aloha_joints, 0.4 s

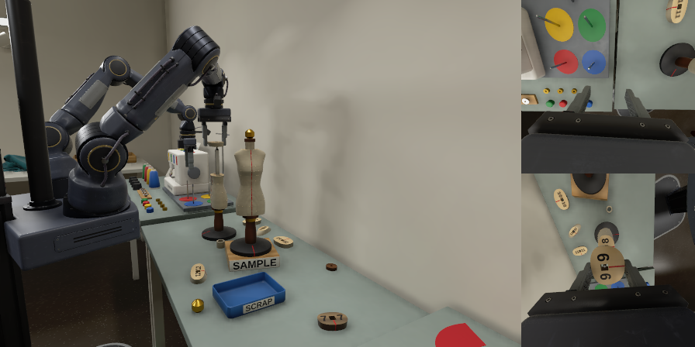R joints 16 36 52 87 -44 85 160, 480 -135 349, 0 1 -100, -89 45 0, 57. L joints -21 46 -15 78 -10 60 -10, 553 128 233, 0 -1 -100, -42 -91 1, 64. Torso joints 529. Base. Camera -250 -1009 429, 73 66 -17, 67 -75 0
[-0.363, 0.802, -0.264, 1.367, -0.173, 1.054, -0.174, 0.58, 0.285, 0.624, 0.914, 1.511, -0.771, 1.486, 2.791, 0.52, 0.529, 0.000, 0.000, 0.000]

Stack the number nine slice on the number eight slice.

[-0.363, 0.802, -0.264, 1.367, -0.173, 1.054, -0.174, 0.58, 0.305, 0.646, 0.884, 1.578, -0.795, 1.391, 2.808, 0.50, 0.529, 0.000, 0.000, 0.000]
